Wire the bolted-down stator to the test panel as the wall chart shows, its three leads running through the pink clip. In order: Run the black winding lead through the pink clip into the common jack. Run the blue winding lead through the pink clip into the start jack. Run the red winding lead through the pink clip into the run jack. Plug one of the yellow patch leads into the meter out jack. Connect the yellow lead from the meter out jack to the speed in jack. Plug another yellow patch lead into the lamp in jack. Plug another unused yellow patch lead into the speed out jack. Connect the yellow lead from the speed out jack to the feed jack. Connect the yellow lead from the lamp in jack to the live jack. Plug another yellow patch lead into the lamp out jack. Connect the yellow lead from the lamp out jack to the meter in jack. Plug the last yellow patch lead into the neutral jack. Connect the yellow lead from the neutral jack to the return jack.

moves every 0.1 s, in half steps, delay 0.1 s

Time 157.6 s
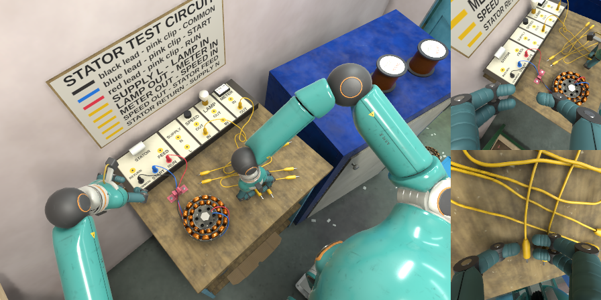C562 R518735336519598502582483555016t500483628i512516631m488517631e563635361 L435683319514586549594504467029t500524630i512477631m488478631e454659226

Rt500504501i500495500m500495500
Rt500504500i500495500m500495500
Ri500495500m500495500
Rt500498500i500495500m500500499
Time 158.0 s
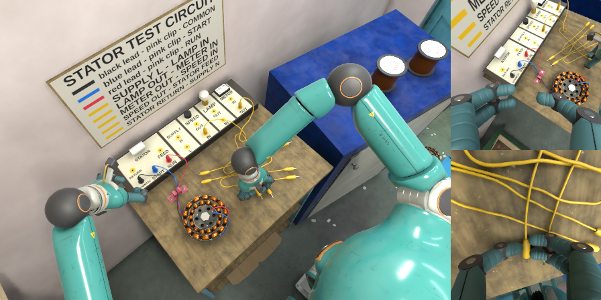C562 R518735336518598502582484555007t500488629i512511631m488512631e563635360 L435683319514586549594504467029t500524630i512477631m488478631e454659226

Rt500502498i500498498m500497498
hold
Rt500504498m500497499
R500496500t500503499i500498499
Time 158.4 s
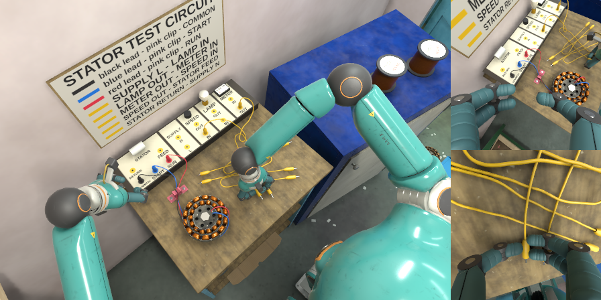C562 R518735336519598502582483555005t500487629i512509630m488511630e563635361 L435683319514586549594504467029t500524630i512477631m488478631e454659226

R500488500
R500476500t500503499m500497499
R500466500t500504498i500497499
R500466500i500496499m500496499
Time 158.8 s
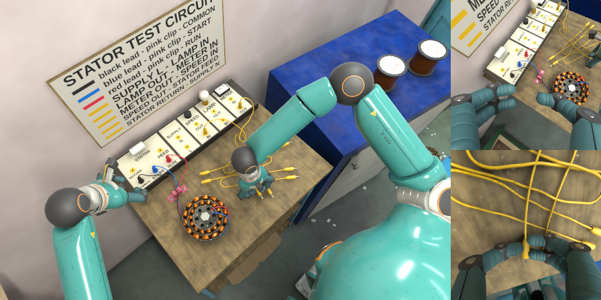C562 R518732336518598502582483555005t500488629i512510630m488510630e564634361 L435683319514586549594504467029t500524630i512477631m488478631e454659226

R500474500t500505497i500496498m500495498
R500486500i500495498
Rt500506496i500495497m500494497
Rt500507496i500494497
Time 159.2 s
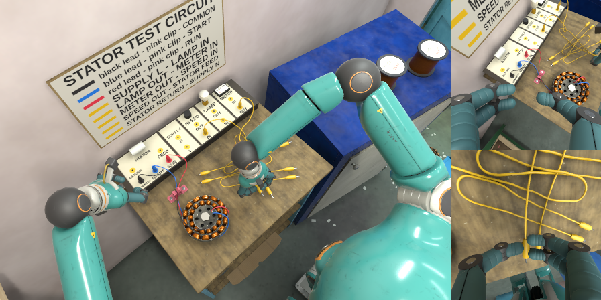C562 R518726336518598502582483555004t500488629i512509631m488510631e566631360 L435682319514586549594504467029t500524630i512477631m488478631e454659226

hold
hold
R500500500t500508495i500493496m500493496
hold
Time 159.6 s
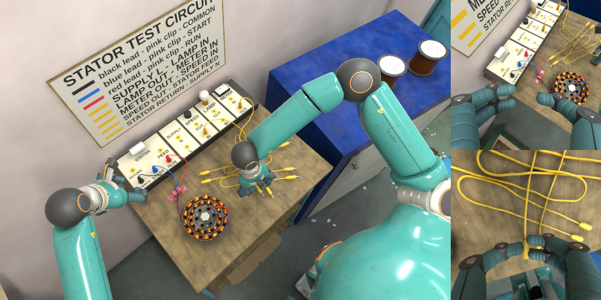C562 R518726336519598502582483555004t500488629i512509631m488510631e566631360 L435683319514586549594504467029t500524630i512477631m488478631e454659226

R500498500t500509495m500492496
R505492504495498506500e517490506
R510482511491496514500t500510494i500492496m500491496e544484523
R517466526485492526500e581486548
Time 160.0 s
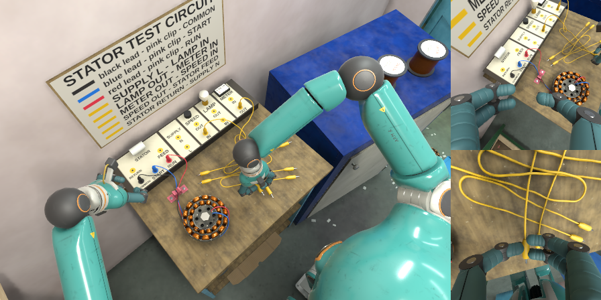C562 R518725337516599500582487556004t500489629i512509631m488510631e568630361 L434683319514586549594503467029t500524630i512477631m488478631e454659226

R520456536477488538500t500511493i500491495m500490495e617496567
R520454545472488544500e639512571
R520456556473488547500t500512492i500490494m500489494e648532566
R515464565476490551500
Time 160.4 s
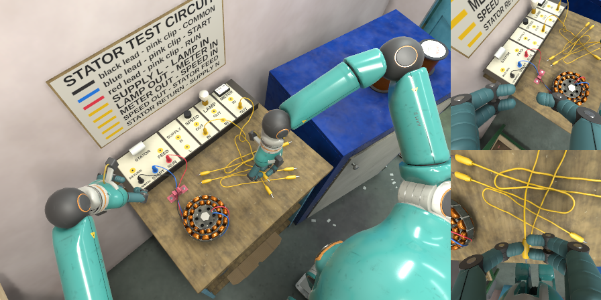C562 R522716345488598483576520562003t500489629i512509631m488510631e591630374 L435683319514586549594504467029t500524630i512477631m488478631e454659226

R510472571478492551500
R502480574481494553500t500513491i500489493m500488493
R496486578485498555500
R490492577491502556500t500514490i500488492
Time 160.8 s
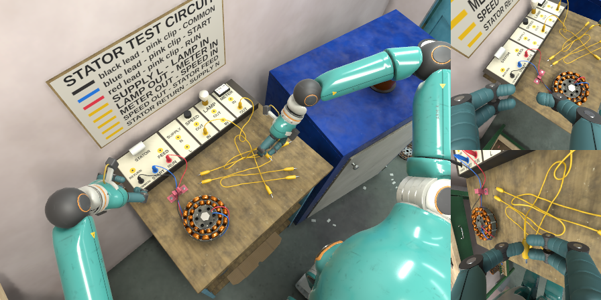C562 R523710360453582467557556560003t500489629i512509631m488510631e620642383 L435682319514586549594504467029t500524630i512477631m488478631e454659226

R483496576497504556500
R475500575505508555500t500515489m500487492
R471502570510512554500
R470504559513514546500t500516488i500487491m500486491
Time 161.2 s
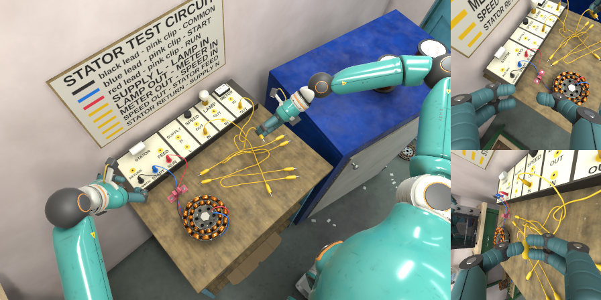C562 R518709376423556469531575558003t500489629i512509631m488510631e633654385 L435682319514586549594504467029t500524630i512477631m488478631e454659226

R472504544516514536500
R472504535517512530500
R468504534520514527500t500517487i500486490m500485490
R465504532523516526500
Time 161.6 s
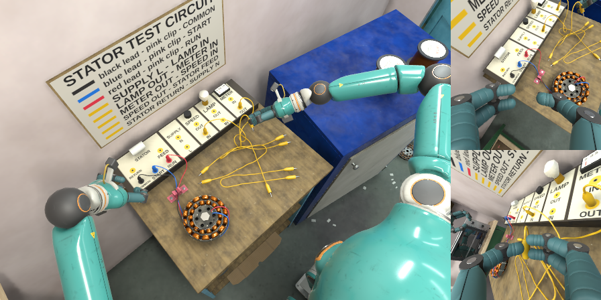C562 R510709387407534485516574566003t500489629i512509631m488510631e635667387 L435682319514586549594504467029t500524630i512477631m488478631e454659226

R462504528525518527500
R457504530532522526500t500518486i500484489m500484490
R453502533539528525500e475602501
R451500528541532520500e462590500
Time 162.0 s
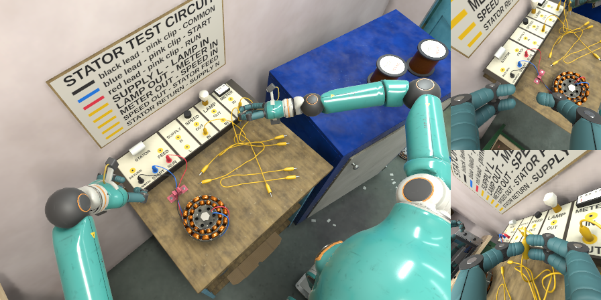C562 R502709394402518502514562577003t500489629i512509631m488510631e633681388 L435682319514586549594504467029t500524630i512477631m488478631e454659226

R455502520544534510500e451566501
R459498511546532502500t500519486i500484489m500483489e443534504
R463498507545532495500e433506506
R468498502544532488500e429478508
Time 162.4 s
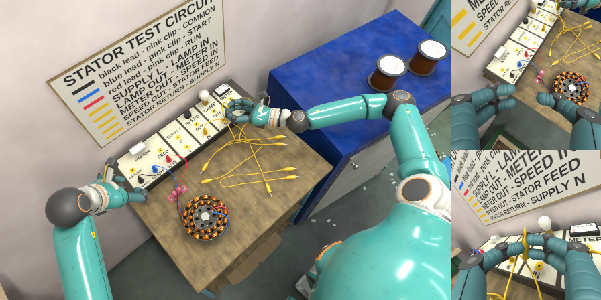C562 R491709399406506534534531589003t500489629i512508631m488510631e620695389 L435682319514586549594504467029t500524630i512477631m488478631e454659226

R476502500543530480500e429460508
R485506499535526481500e436462505
R491512500526520483500e446472501
R496516500514512489500e467486500
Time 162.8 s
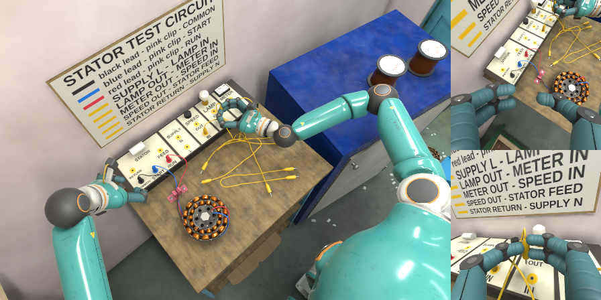C562 R488709399414506551551505586003t500489629i512508631m488510631e609689390 L435683319514586549594504467029t500524630i512477631m488478631e454659226

R497516501e483494499
R501510503501502498500e494498499
Re500500500
R501502498500500500500
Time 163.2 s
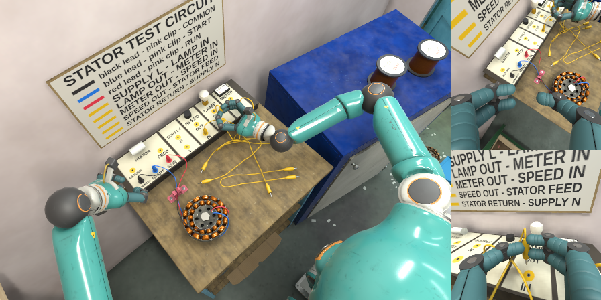C562 R487712399417507555555499584003t500489629i512508631m488510631e604687390 L435683319514586549594504467029t500524630i512477631m488478631e455659226

hold
hold
hold
hold
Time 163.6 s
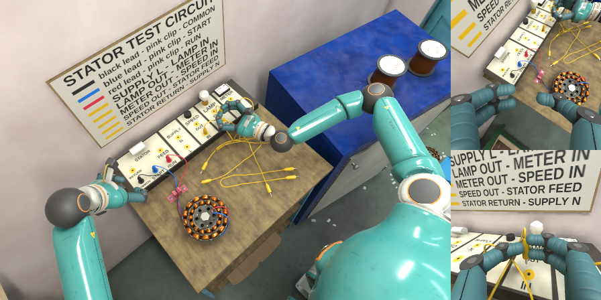C562 R488712399416506555555499584003t500489629i512508631m488510631e604687390 L435683319514586549594504467029t500524630i512477631m488478631e454659226

hold
hold
hold
hold
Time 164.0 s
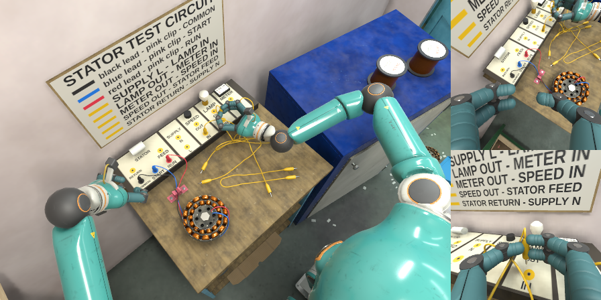C562 R488712399416507555555499584003t500489629i512508631m488510631e604687390 L435683319514586549594504467029t500524630i512477631m488478631e454659226

hold
R501506503502500501500
R504514502
R504520502501500503500
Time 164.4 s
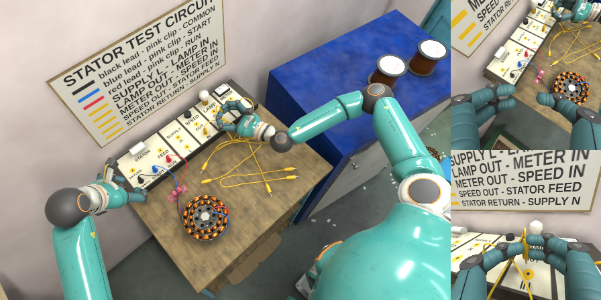C562 R488713399416506555555499584003t500489629i512508631m488510631e605687390 L435683319514586549594504467029t500524630i512477631m488478631e454659226

R504520502
R502520501
R500516500
R500512500
